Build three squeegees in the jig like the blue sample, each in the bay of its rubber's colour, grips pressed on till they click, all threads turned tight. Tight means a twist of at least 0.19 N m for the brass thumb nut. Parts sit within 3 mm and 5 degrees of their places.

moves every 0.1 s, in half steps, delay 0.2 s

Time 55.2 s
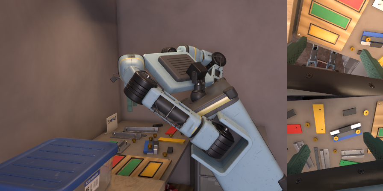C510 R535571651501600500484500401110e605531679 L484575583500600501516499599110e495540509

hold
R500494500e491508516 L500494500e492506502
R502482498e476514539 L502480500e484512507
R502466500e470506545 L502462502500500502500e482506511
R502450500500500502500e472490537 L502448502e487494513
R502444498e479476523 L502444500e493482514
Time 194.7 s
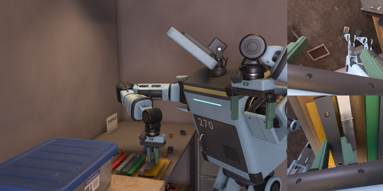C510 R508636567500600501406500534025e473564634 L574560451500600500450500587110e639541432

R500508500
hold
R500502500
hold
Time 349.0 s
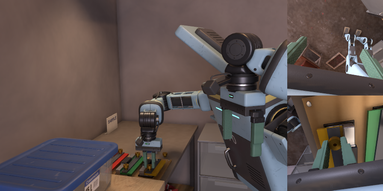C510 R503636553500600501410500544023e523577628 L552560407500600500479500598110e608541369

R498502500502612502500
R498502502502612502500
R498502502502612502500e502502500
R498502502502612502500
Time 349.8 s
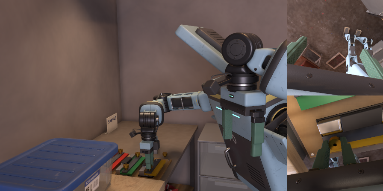C510 R503636553500600500553500585023e524581628 L552560407500600500479500598110e608541369

R498502502502544500500
hold
hold
R500502504500502500511
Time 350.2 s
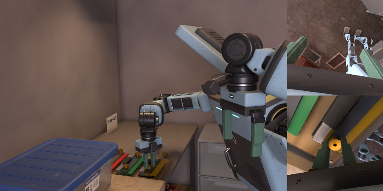C510 R502636553501600500586499550023e523581628 L552560407500600500479500598110e608541369

hold
R500500500
hold
hold
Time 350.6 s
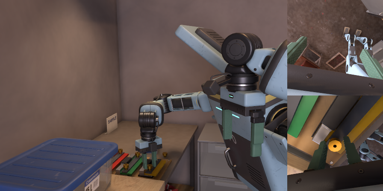C510 R502637553501600500587499549034e524581628 L552560407500600500479500598110e608541369

hold
hold
R500480500
R502462506500494500510
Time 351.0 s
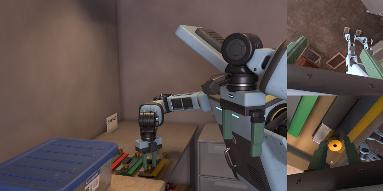C510 R502636553501600500587499549034e524581628 L552560407500600500479500598110e608541369

R506462536500464500500
R513476569500428500500
R516490585498412500500
R516496587498408500500
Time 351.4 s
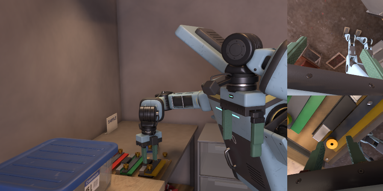C510 R504630560500600500571499571044e529577634 L552560407500600500479500598110e608541369

R518500585500408500500
R519500581500410500500
R521498581500410500500
R523498581500410500500
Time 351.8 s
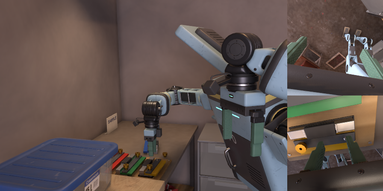C510 R507629576500600500520500598044e542573644 L552560407500600500479500598110e608541369

R529500577500412500500
R533500575500412500500
R535498574500414502500e591472522
R533498565500422502500e582480513
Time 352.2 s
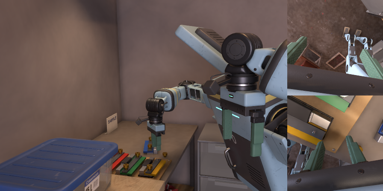C510 R513629595500600500449500586044e564565653 L552560407500600500479500598110e608541369

R528500547500440500500
R515500523500468500500
hold
hold
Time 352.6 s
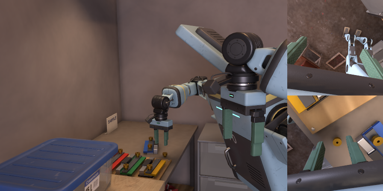C510 R519629605499600499417500556044e578561655 L552560407500600500479500598110e608541369

hold
R511526514
R521552529502500498500
R521558529
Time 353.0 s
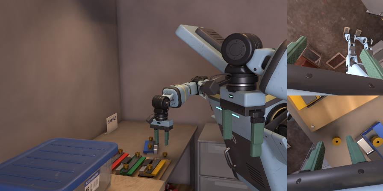C510 R520631606499600500417500556044e579561655 L552560407500600500479500598110e608541369

R515552521
R508546510
R502536504
R500522500
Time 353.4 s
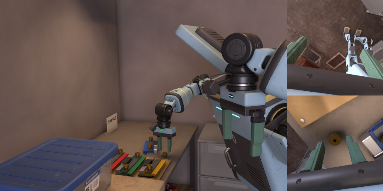C510 R523643611500600500417500556044e580560655 L552560407500600500479500598110e608541369

hold
hold
R502498500500500500460
R500500500500500500460
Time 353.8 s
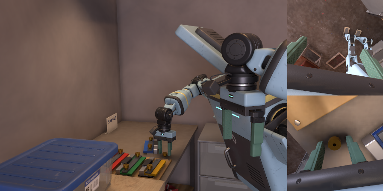C510 R523646611500600500417500556044e579560655 L552560407500600500479500598110e608541369

R500500500500500500464
hold
hold
hold
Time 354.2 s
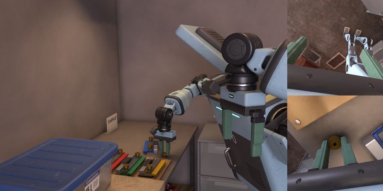C510 R523645611500600500417500556024e579560655 L552560407500600500479500598110e608541369

R500476500
R498448498500498500500
R494422496500488500500
R490412490500474500500e514502501
R481438481500444500500e488510499
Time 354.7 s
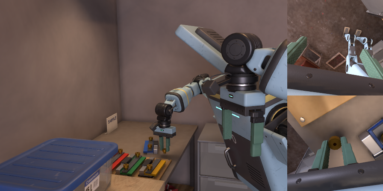C510 R522636610500600500415500553024e582559655 L552560407500600500479500598110e608541369

R471474475500418500500e462514498
R467498471500406498500e448516498
R467502469500404500500e446516494
R471504467500404500500e450518494
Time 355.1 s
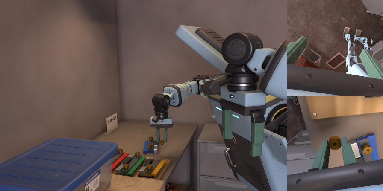C510 R517627606500600500400500502024e576561655 L552560407500600500479500598110e608541369

R475502465500404500500
R480502461500404500500
R484504459500406500500
R490504458500404500500
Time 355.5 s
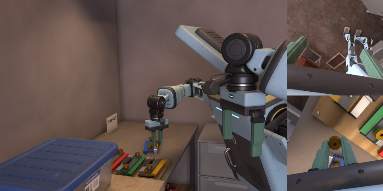C510 R512628598500600500423500436024e566565654 L552560407500600500479500598110e608541369

R492502458500404500500
R496502458500404498500
R500504456500404498500
R502504456500404500500
